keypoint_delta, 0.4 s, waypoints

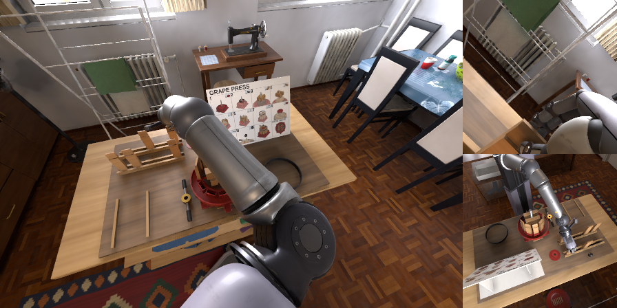R -291 543 572, -13 99 12, -30 -15 94, 9, tips 13 28 104, 20 50 105, 5 50 105, -8 34 55. Base. Head -46 53. Camera 684, 0 80 60, 100 0 0

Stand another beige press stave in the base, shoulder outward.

R501501499497498510502500492t500504499i500496499m500497499r500500499 B500500500
